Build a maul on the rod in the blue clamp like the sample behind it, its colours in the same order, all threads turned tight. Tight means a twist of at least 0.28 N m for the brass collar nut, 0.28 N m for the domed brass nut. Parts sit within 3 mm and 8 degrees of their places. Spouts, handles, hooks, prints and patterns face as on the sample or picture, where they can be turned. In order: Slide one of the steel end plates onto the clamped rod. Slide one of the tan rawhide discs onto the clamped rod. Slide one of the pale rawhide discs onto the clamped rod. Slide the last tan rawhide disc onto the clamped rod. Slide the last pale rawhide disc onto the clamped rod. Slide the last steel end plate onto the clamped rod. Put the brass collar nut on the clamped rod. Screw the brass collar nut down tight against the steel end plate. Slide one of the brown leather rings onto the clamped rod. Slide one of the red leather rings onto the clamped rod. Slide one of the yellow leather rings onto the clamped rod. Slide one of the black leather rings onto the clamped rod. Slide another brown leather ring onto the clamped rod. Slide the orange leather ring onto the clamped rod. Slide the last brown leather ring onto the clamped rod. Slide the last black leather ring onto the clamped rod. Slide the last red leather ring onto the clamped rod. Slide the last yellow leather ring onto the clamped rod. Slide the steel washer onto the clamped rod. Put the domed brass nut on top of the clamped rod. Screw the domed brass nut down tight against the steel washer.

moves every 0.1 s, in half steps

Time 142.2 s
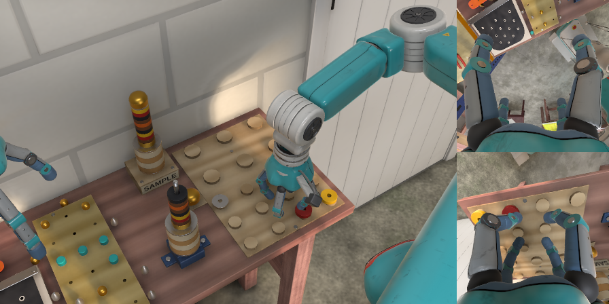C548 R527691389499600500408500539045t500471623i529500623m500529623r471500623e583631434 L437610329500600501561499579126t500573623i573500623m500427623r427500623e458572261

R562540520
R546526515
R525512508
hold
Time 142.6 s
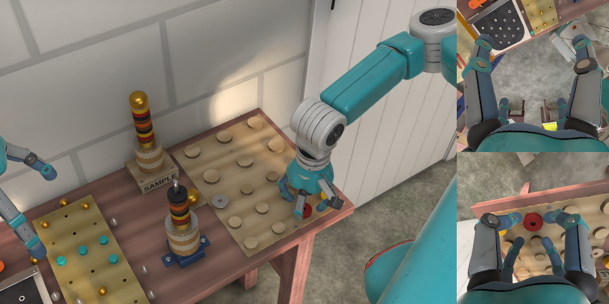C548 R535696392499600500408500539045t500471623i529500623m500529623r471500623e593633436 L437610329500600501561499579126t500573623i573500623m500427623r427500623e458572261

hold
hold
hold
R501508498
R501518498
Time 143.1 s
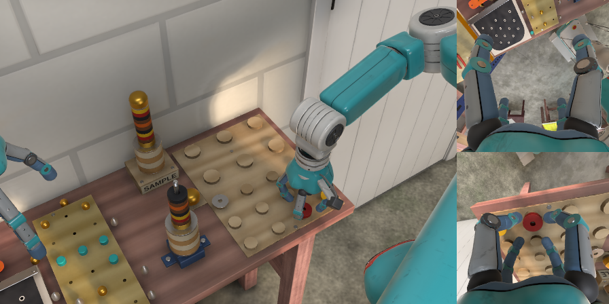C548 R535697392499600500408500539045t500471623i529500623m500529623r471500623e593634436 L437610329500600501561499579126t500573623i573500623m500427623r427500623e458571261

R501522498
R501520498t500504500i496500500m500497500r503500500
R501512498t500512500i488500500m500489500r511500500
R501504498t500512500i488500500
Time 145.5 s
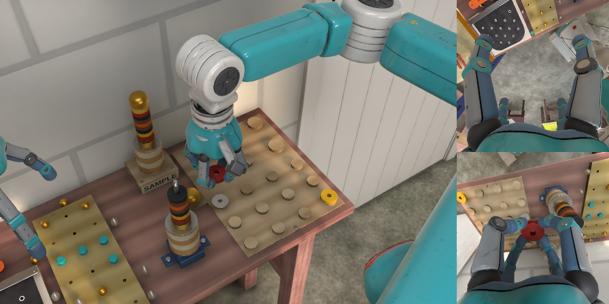C548 R492655377500600500408500539026t500481622i519500622m500520622r480500622e552612416 L437610329500600501561499579126t500573623i573500623m500427623r427500623e458572261

R429462473
R443480480
R460494486
R479500492
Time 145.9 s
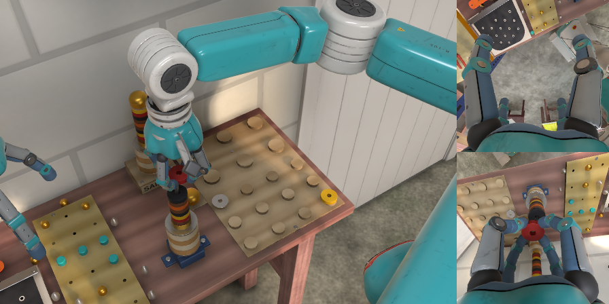C548 R480650373500600500408500539026t500481622i519500622m500520622r480500622e543608405 L437610329500600501561499579126t500573623i573500623m500427623r427500623e458572261

hold
R501498498
hold
hold
R503500499
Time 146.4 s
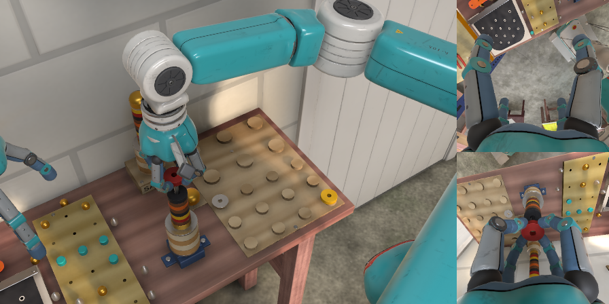C548 R478650372500600500408500539026t500481622i519500622m500520622r480500622e543608404 L437610329500600501561499579126t500573623i573500623m500427623r427500623e458572261

R503504499
R501510498
R501512498
hold
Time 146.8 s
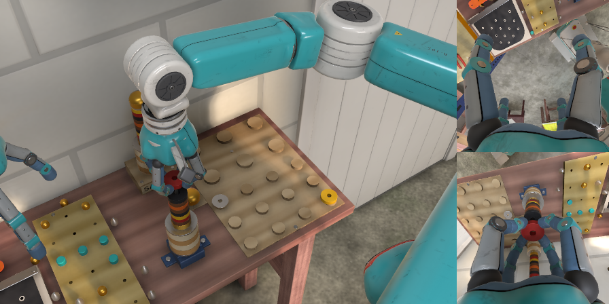C548 R478653372500600500408500539026t500481622i519500622m500520622r480500622e543610404 L437610329500600501561499579126t500573623i573500623m500427623r427500623e458572261

hold
Ri484500492m499482491r518500491
R501498498
R501500498
R503512499
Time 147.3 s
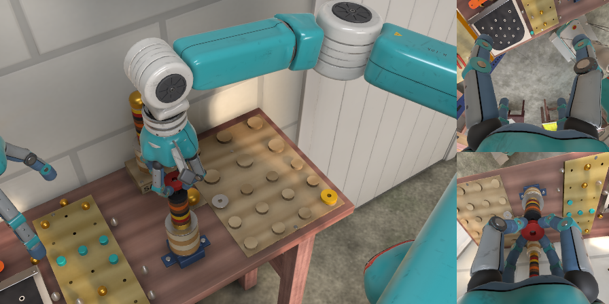C548 R478653372500600500408500539026t500481622i519500622m500520622r480500622e543610404 L437610329500600501561499579126t500573623i573500623m500427623r427500623e458572261

R503524499
R503528499
R501524498t500509496i488500495m499486494r514500494
R501514498t500503498i496500498m500495498r505500498
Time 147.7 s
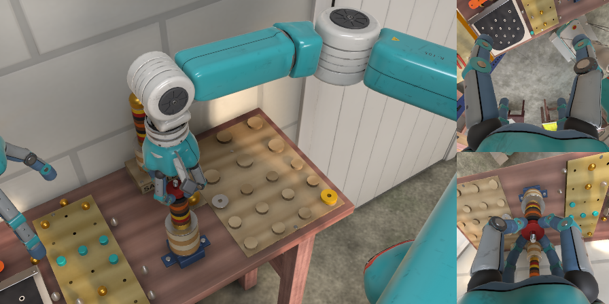C548 R478658372500600500408500539026t500481622i519500622m500520622r480500622e543613405 L437610329500600501561499579126t500573623i573500623m500427623r427500623e458572261

R500504500t500499500i501500500m500501500r499500500
R502500501t500498500i502500500m500502500r498500500
Rt500497500i503500500m500503500r497500500
Rt500496500i504500500m500504500r496500500
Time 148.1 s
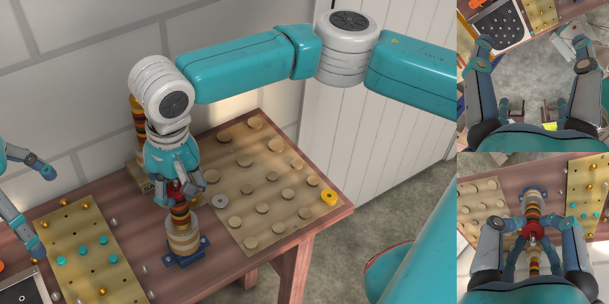C548 R478660372500600500408500539031t500478622i522500622m500523622r478500622e543614405 L437610329500600501561499579126t500573623i573500623m500427623r427500623e458572261

Rt500493500i507500500m500507500r494500500
R501496498t500494501m500505501r495500501
hold
R503492499i502500501r498500501
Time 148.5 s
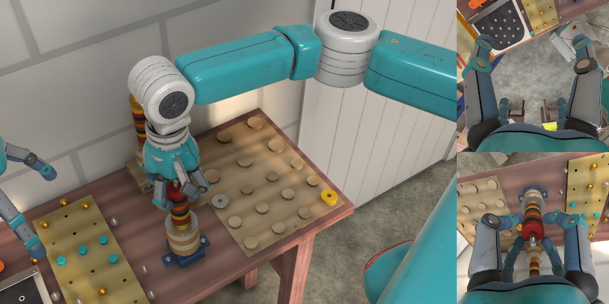C548 R478660372500600500408500539043t500472623i528500623m500528623r472500623e543614405 L437610329500600501561499579126t500573623i573500623m500427623r427500623e458572261

R506476501
R516462504r499500500e508476511
R546472515e531484541 Le500500500
R576494527
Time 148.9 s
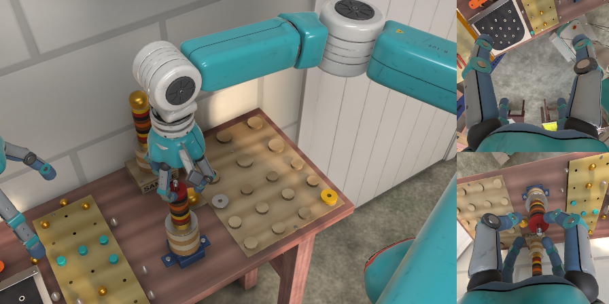C548 R482655374499600500408499539044t500471623i529500623m500529623r471500623e546610409 L437610329500600501561499579126t500573623i573500623m500427623r427500623e458571260

R591526537
R591540537
R591554533
R587558531
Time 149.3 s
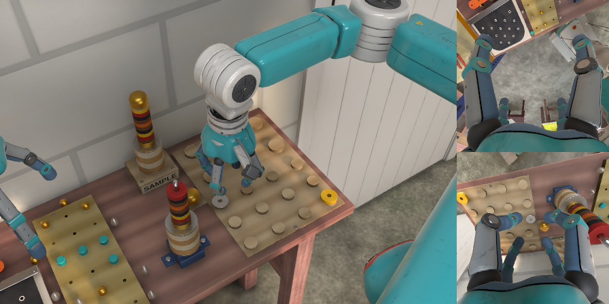C548 R502663382499600500408499539044t500471623i529500623m500529623r471500623e561617424 L437610329500600501561499579126t500573623i573500623m500427623r427500623e458572261

R585562532
R586564533
R586562533
R585560532
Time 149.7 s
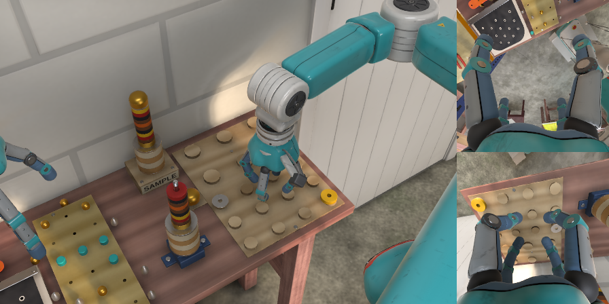C548 R517675388499600500408499539044t500471623i529500623m500529623r471500623e578625433 L437610329500600501561499579126t500573623i573500623m500427623r427500623e458572261

R585560532
R586560533e589512523
R586556535e590508517
R580548532
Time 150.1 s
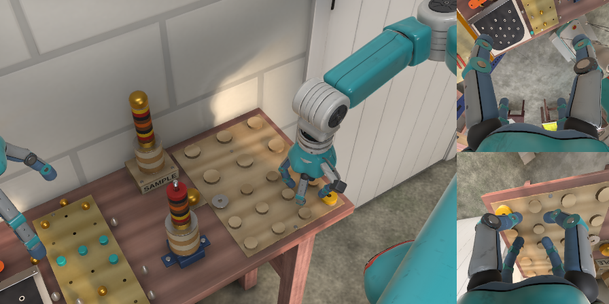C548 R538690396499600500408499539044t500471623i529500623m500529623r471500623e597628438 L437610329500600501561499579126t500573623i573500623m500427623r427500623e458572261

R566536525
R549522518
R527510509
hold
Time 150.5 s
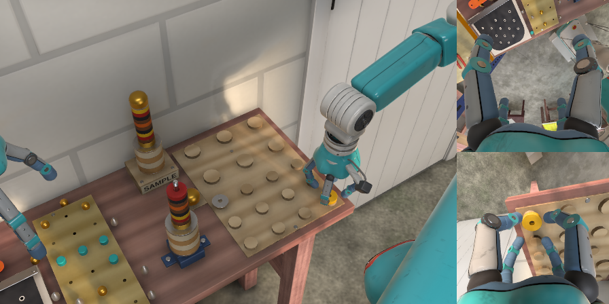C548 R548696400499600499408500539044t500471623i529500623m500529623r471500623e609629439 L437610329500600501561499579126t500573623i573500623m500427623r427500623e458571261

hold
hold
hold
R500508500
R500520500
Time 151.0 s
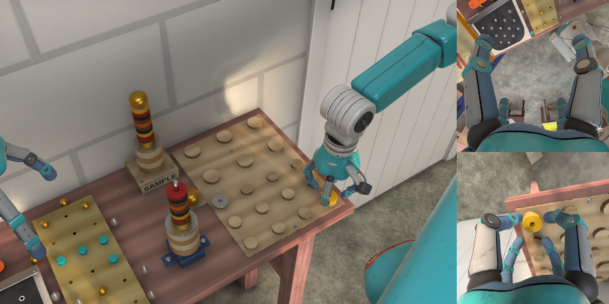C548 R548698400499600500408500539044t500471623i529500623m500529623r471500623e609629439 L437610329500600501561499579126t500573623i573500623m500427623r427500623e458571261

R503524499
R503520499t500505500i495500500m500495500r504500500
R500512500t500512500i487500500m500488500r512500500
R500504500t500512500m500488500r512500500
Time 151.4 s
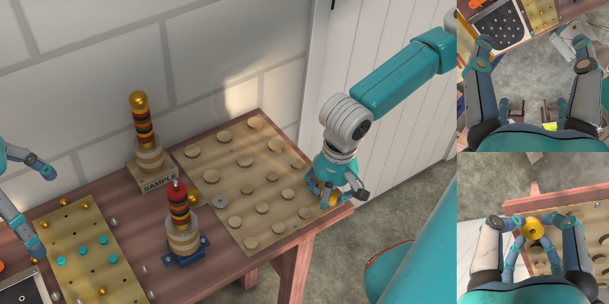C548 R548702400499600499408500539031t500479624i523500624m500523624r477500624e609632439 L437610329500600501561499579126t500573623i573500623m500427623r427500623e458571261

R501500498t500503499i495500499m500496499r504500499
Rt500506497i491500495m500490495r508500496
Rt500511494i484500491m500483491r515500492
Rt500513493i481500490m500480490r518500491
